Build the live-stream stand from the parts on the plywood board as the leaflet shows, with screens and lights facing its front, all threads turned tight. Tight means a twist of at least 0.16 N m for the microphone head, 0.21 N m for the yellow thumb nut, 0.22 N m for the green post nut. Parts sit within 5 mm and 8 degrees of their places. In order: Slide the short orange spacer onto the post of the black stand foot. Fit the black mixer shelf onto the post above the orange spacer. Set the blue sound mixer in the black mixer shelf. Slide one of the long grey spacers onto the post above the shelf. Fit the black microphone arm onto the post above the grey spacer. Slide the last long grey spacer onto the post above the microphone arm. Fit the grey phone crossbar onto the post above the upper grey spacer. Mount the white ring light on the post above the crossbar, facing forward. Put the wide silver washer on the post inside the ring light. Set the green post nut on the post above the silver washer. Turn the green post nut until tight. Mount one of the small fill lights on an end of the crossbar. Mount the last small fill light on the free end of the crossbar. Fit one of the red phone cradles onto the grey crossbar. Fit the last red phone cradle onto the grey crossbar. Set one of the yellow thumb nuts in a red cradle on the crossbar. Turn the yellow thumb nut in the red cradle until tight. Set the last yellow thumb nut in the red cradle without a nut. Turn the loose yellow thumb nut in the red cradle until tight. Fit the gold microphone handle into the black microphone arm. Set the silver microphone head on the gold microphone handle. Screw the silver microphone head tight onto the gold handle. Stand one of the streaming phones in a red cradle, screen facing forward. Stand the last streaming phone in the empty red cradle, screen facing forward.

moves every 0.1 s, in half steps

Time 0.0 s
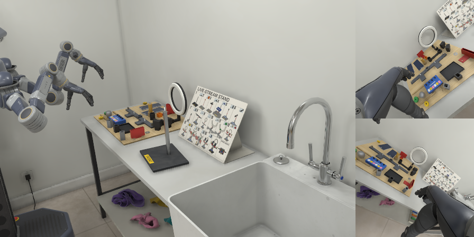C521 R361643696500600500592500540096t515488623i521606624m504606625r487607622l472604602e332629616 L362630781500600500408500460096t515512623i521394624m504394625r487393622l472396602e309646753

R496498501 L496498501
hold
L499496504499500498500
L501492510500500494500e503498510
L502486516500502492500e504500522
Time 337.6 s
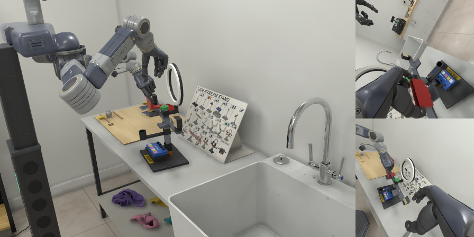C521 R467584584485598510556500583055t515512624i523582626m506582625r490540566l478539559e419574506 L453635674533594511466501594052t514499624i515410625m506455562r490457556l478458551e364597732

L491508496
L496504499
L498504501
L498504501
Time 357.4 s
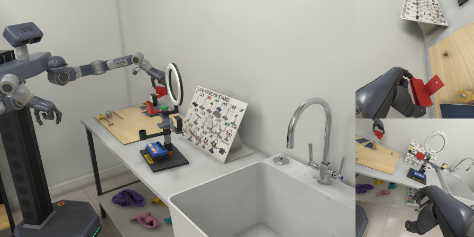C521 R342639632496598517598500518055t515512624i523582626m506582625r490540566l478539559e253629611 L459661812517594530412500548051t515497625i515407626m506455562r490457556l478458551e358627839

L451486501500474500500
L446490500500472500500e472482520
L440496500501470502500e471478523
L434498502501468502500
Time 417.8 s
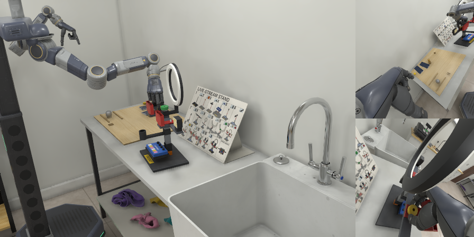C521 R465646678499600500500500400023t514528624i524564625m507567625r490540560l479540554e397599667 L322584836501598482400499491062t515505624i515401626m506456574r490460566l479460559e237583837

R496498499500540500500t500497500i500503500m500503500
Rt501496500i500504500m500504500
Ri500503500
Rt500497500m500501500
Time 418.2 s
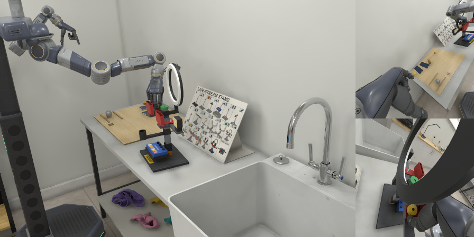C521 R465646678499600500482500402031t515524624i524568625m507571625r491540561l479540555e399597672 L322584836501598482400500491062t515505624i515401626m506456574r490460566l479460559e237583836

R499500498500480500500t500498500i500502500r500500502l500500501
R499500498500442500500i499502500m499500500l501499503
R497500497500410500500i499502500m500501500e459530418
R497500497499396498500r500500502l500499503
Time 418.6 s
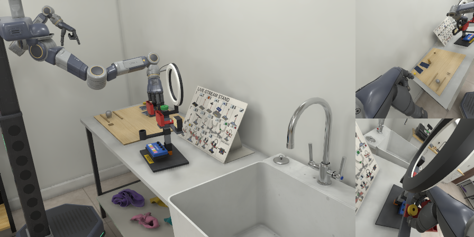C521 R465646678499600500522500402034t514522624i524571625m506571625r491540563l479539557e394601661 L322584836501598482400499491062t515505624i515401626m506456574r490460566l479460559e237583837

R496500499500392500500i500501500r500500502e441520408
R496498499500392500500
R498498501502390499500t501504500i500496500m500496500r499500502l500500501e436506420
R500500500502390499500
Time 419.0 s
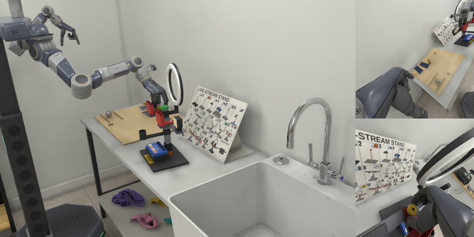C521 R464646678499600499587500450034t515523624i524571625m507571625r490540565l478539559e380604642 L322584836501598482400500491062t515505624i515401626m506456574r490460566l479460559e237583837

R499498498501406498500t500504500i500496500m500496500e452490445
R499496498501448498500t500504500i500496500m500496500
Rm500496500
Rt500501500i500499500m499500500
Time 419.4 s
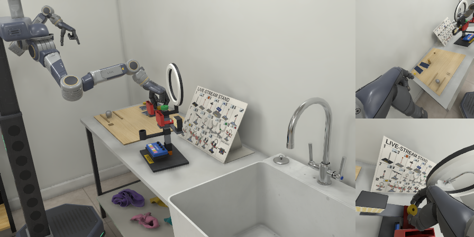C521 R464646678500600499600500492025t515527624i524566625m507567625r490540566l478539560e374603635 L322583836501598482400500491062t515505624i515401626m506456574r490460566l479460559e237583837

R500500500500516500500t501506499i500498499m499498499r500500499l501501499
R498500499501556502500t501511497i499496499m500496498r500500497l501500497
R498500499501592502500t501513497i499495499m500494498
R499500498500606500500t501513497i499493499m500493498r500500497l501500497e563500570
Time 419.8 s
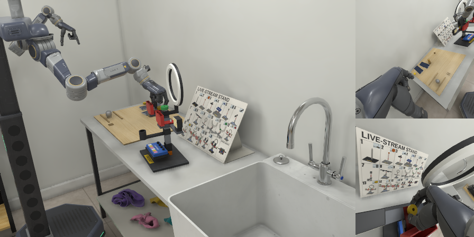C521 R464646678499600500590501456022t515529624i524565625m506567625r490540564l479539557e379605641 L322584836501598482400500491062t515505624i515401626m506456574r490460566l479460559e237583837

R499498498499610498500i499493498r500500497l501501497
R499498498498612501500m500493498e569482591
R499500498498610501500t501508498i499496499m500496499l500500499
R499498498500606500500t501502499i500499500m500499499r500500501l500499501
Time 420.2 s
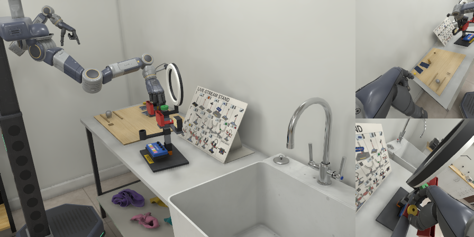C521 R465646678500600500528500404022t514528624i524564625m506566625r490540561l479540555e393602660 L322584836501598482400499491062t515505624i515401626m506456574r490460566l479460559e237583837

R498498499500596500500t501499500i500502500m500501500r500500502
R496500499498556501500t501498500i500503500m500503500
R496498499500508500500t501497500i500504500m500504500l500500501
R498498499500458500500t500496500i500504500m500504500e485512461
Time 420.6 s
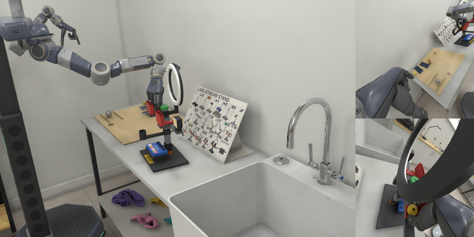C521 R465646678500600500486500401027t514526624i524567625m506569625r490540563l479539556e398598671 L322584836501598482400499491062t515505624i515401626m506456574r490460566l479460559e237583837

R497498497500418500500t500497500i500504500
R495500497500398500500m500501500r500500501l501500501
R498500499500392500500t501499500r500500502l501500502e444520410
R498500501500392500500t501499500
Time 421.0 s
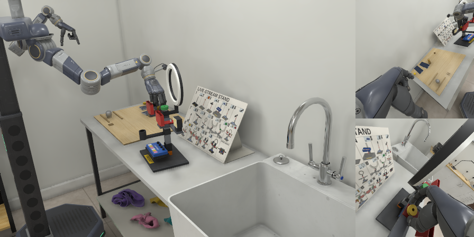C521 R465646678500600499554499416033t514523624i524571625m506572625r490540564l479539557e388603653 L322583836501598482400500491062t515505624i515401626m506456574r490460566l479460559e237583837

R498500501500392500500t501503500i500497500m500497500r500500502l500500502e436508418
R498500501500390500500t500504500i500496500m500496500
R499496498502396499500i500496500m500496500e446492438
R499496496502434499500t500504500i500496500m500495500
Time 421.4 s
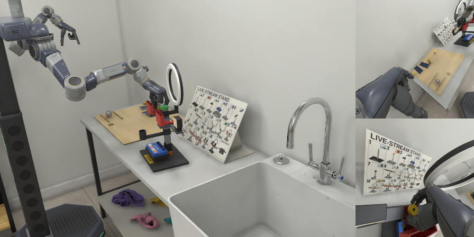C521 R464647679499600499598500482027t515526624i524568625m506568625r490540566l479539559e375604637 L322584836501598482400500491062t515505624i515401626m506456574r490460566l479460559e237583837

Rt500499500i500501500m499500500
Rt500504499i499498499m500498499
R500500500502508499500t501509498i499496499m500496498r500500497l501501498
R498500501502542499500t501514497i499493499m500493498
